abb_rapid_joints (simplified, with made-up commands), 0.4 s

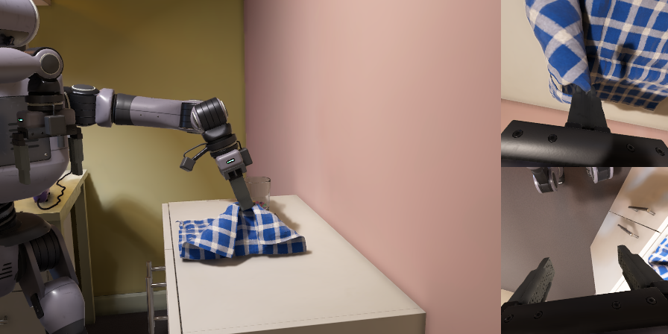R joints 108 7 -88 98 -72 91 -88, 341 23 1004, 0 0 -100, 0 100 0, 94. L joints 77 53 -73 92 -118 94 -89, 530 367 908, 24 25 -94, -81 58 -6, 2. Torso joints 328. Camera 1301 -401 1207, -69 70 -20, 72 70 -1
T_ROB_R: MoveAbsJ [107.9,6.6,-88.0,98.4,-71.8,91.3,-87.7], v10, fine, tool0;
T_ROB_R: g_MoveTo 94.0;
T_ROB_L: MoveAbsJ [77.5,52.7,-73.3,92.4,-117.6,94.3,-89.0], v10, fine, tool0;
T_ROB_L: g_MoveTo 2.4;
Set_torso [327.5];

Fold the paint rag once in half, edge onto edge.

T_ROB_R: MoveAbsJ [107.9,6.6,-88.0,98.5,-71.8,91.3,-87.7], v10, fine, tool0;
T_ROB_L: MoveAbsJ [71.3,72.0,-70.6,109.7,-115.1,85.0,-87.2], v300, fine, tool0;
T_ROB_L: g_MoveTo 0.0;
